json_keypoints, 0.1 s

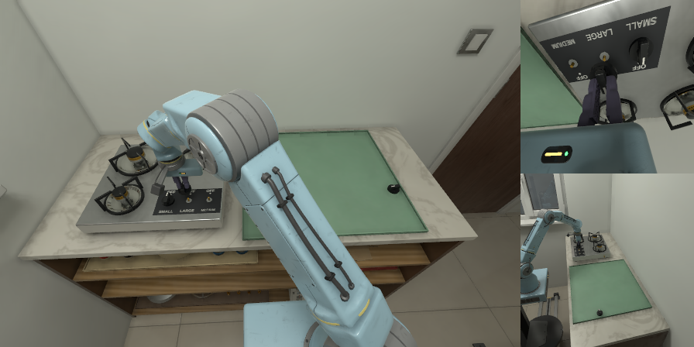R 485 395 1010, 0 0 -100, 1 100 0, 10. Base. Camera 20 180 1542, 68 -4 -73, -5 -100 0
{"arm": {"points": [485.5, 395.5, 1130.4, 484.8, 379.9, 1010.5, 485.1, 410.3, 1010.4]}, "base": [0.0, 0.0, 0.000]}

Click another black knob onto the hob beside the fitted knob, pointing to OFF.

{"arm": {"points": [485.6, 395.3, 1126.9, 484.9, 384.9, 1006.9, 485.1, 404.9, 1006.8]}, "base": [0.0, 0.2, 0.000]}
